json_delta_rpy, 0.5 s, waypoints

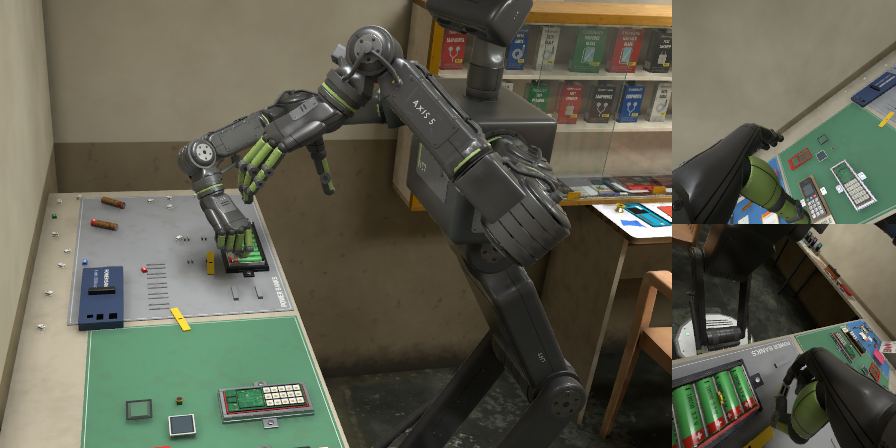R 459 -167 52, 1 -1 -100, -56 83 -1, 8, tips 18 30 107, 18 62 108, 7 44 64, -10 41 57, -22 41 52. L 446 312 411, 0 0 -100, -100 0 0, 96, tips 15 12 123, 21 -106 124, 4 -106 125, -13 -107 122, -28 -104 102. Base. Camera 654 1310 840, -25 -87 -43, -97 24 7

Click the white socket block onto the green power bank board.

{"right": {"position": {"x": -22.3, "y": -139.5, "z": 3.0}, "rotation": {"roll": 0.3, "pitch": 0.2, "yaw": -21.4}, "grip": 0.00, "thumb": {"thumb_x": -0.4, "thumb_y": 5.0, "thumb_z": -2.8}, "index": {"index_x": 1.1, "index_y": -7.4, "index_z": -3.5}, "middle": {"middle_x": 0.0, "middle_y": 0.7, "middle_z": -1.2}, "ring": {"ring_x": 0.2, "ring_y": 2.4, "ring_z": -1.3}, "little": {"little_x": 0.5, "little_y": -0.3, "little_z": 0.2}}, "left": {"position": {"x": -0.3, "y": -2.0, "z": 0.7}, "rotation": {"roll": 0.1, "pitch": 0.0, "yaw": 0.0}}, "base": {"forward": 0.0, "left": -0.2, "turn_left": 0.0}}
